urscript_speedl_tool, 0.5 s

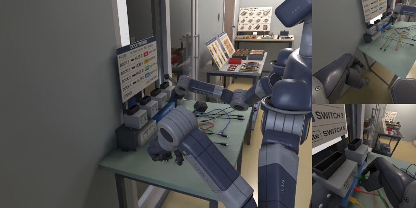R 59 576 1449, -47 84 26, 37 -9 93, 4, tips 17 33 124, 16 57 125, 7 45 62, -10 43 56, -22 42 51. L 30 440 638, 29 93 24, 64 0 -77, 14, tips 15 -26 124, 16 -68 126, 6 -43 74, -10 -41 66, -21 -39 59. Base. Camera 714, -2 38 92, 100 6 0

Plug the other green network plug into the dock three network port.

speedl(in_tool([0.001, 0.001, 0.002, 0.00, 0.00, 0.00]), a=5) # right
rq_move(255) # right
set_thumb([0.002, 0.020, -0.008]) # right
set_index([0.003, -0.020, -0.010]) # right
set_middle([0.000, 0.000, 0.000]) # right
set_ring([0.000, 0.000, 0.000]) # right
set_little([0.000, 0.000, 0.000]) # right
speedl(in_tool([0.000, 0.000, 0.000, 0.00, 0.00, 0.00]), a=5) # left
rq_move(217) # left
set_thumb([0.000, 0.000, 0.000]) # left
set_index([0.000, 0.000, 0.000]) # left
set_middle([0.000, 0.000, 0.000]) # left
set_ring([0.000, 0.000, 0.000]) # left
set_little([0.000, 0.000, 0.000]) # left
set_base([0.000, 0.000, -0.002])
